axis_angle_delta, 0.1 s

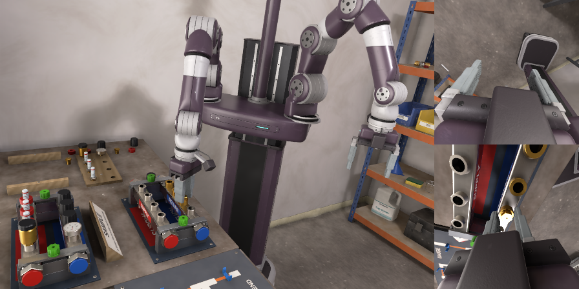R 454 -71 97, 0 0 -100, -98 17 0, 31. L 242 417 226, 0 0 -100, 0 -100 0, 94. Base. Camera 1235 276 600, -88 -30 -36, -35 93 10

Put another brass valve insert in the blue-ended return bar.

right position: 0.0 0.1 0.8; rotation: 0.92 -0.39 0.05 0.1
left position: 0.0 0.0 0.0
base: 0.0 0.0 0.0
